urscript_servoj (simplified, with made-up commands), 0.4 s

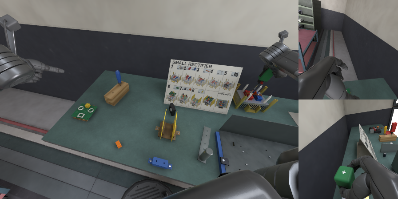R joints 94 79 -98 63 -141 73 -40, 410 -813 280, 53 -45 -72, -65 -76 -1, 37, tips 16 19 124, 24 71 125, 7 71 125, -10 43 56, -22 42 51. L joints 84 52 -68 118 -144 95 -44, 540 251 381, 69 -33 -65, -42 -91 1, 54, tips 15 1 125, 15 -92 126, 6 -43 72, -10 -40 64, -21 -39 58. Torso joints 387. Base. Head -16 47. Camera 57 -14 632, 66 -19 -73, -27 -96 0
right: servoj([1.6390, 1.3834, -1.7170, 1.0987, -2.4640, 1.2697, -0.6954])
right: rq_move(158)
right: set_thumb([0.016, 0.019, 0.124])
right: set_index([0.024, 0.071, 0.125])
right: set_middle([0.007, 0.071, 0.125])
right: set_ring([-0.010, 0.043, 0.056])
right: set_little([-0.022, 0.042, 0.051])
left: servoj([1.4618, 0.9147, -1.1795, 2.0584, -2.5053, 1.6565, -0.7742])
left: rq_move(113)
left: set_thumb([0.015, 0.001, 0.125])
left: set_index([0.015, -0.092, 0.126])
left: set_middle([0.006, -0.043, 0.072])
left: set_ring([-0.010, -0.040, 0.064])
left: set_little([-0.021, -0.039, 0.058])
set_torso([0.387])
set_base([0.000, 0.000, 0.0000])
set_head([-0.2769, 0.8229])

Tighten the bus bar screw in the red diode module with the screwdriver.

right: servoj([1.6277, 1.3764, -1.7235, 1.0851, -2.4532, 1.2604, -0.6938])
right: rq_move(197)
right: set_thumb([0.014, 0.041, 0.119])
right: set_index([0.022, 0.060, 0.122])
right: set_middle([0.006, 0.059, 0.121])
right: set_little([-0.021, 0.042, 0.051])
left: servoj([1.4629, 0.9112, -1.1802, 2.0561, -2.5058, 1.6584, -0.7746])
left: set_thumb([0.015, 0.000, 0.125])
left: set_index([0.015, -0.093, 0.126])
left: set_middle([0.006, -0.043, 0.073])
left: set_ring([-0.010, -0.040, 0.065])
set_head([-0.2755, 0.8223])
